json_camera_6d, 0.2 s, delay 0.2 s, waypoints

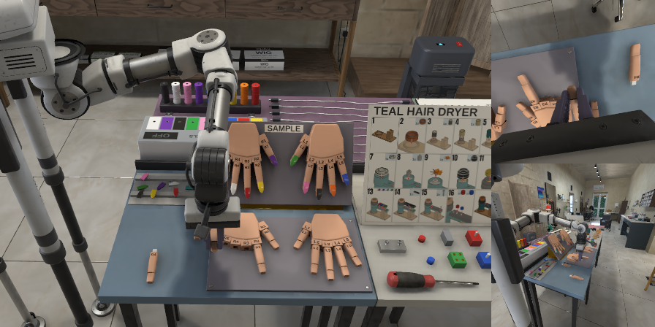R -70 175 945, -2 76 65, -100 3 -6, 15. Base. Camera 1665, 2 -77 -64
{"arm": {"position": [-0.070, 0.175, 0.945], "rotation": [0.065, 0.645, -0.761, -0.998, 0.027, -0.062], "gripper": 0.015}, "base": [0.000, 0.000, 0.000]}

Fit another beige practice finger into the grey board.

{"arm": {"position": [-0.002, 0.223, 0.908], "rotation": [0.110, 0.640, -0.760, -0.994, 0.059, -0.094], "gripper": 0.000}, "base": [0.000, 0.000, 0.000]}
